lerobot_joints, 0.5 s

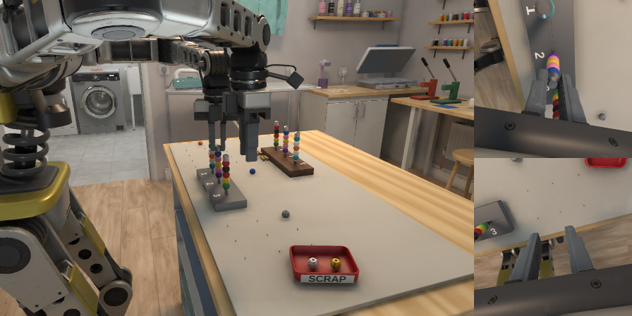R joints 115 57 -115 109 -79 82 51, 421 -260 1016, 1 0 -100, -5 -100 0, 30. L joints 90 11 -95 90 -90 85 -30, 420 -20 956, 0 0 -100, 94 -33 0, 15. Torso joints 442. Base. Camera 228 -818 1213, 28 90 -33, 96 -29 0
{"right_j1.pos": 114.7, "right_j2.pos": 56.6, "right_j3.pos": -115.2, "right_j4.pos": 108.9, "right_j5.pos": -78.9, "right_j6.pos": 81.5, "right_j7.pos": 51.4, "right_grip.pos": 28, "left_j1.pos": 89.6, "left_j2.pos": 10.6, "left_j3.pos": -95.1, "left_j4.pos": 89.7, "left_j5.pos": -90.4, "left_j6.pos": 85.0, "left_j7.pos": -30.0, "left_grip.pos": 13, "t1.pos": 441.5, "forward.pos": 0.0, "left.pos": 0.0, "turn_left.pos": 0.0}

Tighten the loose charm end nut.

{"right_j1.pos": 114.7, "right_j2.pos": 56.6, "right_j3.pos": -115.2, "right_j4.pos": 108.9, "right_j5.pos": -78.9, "right_j6.pos": 81.5, "right_j7.pos": 51.4, "right_grip.pos": 28, "left_j1.pos": 89.4, "left_j2.pos": 10.7, "left_j3.pos": -94.9, "left_j4.pos": 89.6, "left_j5.pos": -90.5, "left_j6.pos": 85.1, "left_j7.pos": -98.4, "left_grip.pos": 0, "t1.pos": 441.5, "forward.pos": 0.0, "left.pos": 0.0, "turn_left.pos": 0.0}
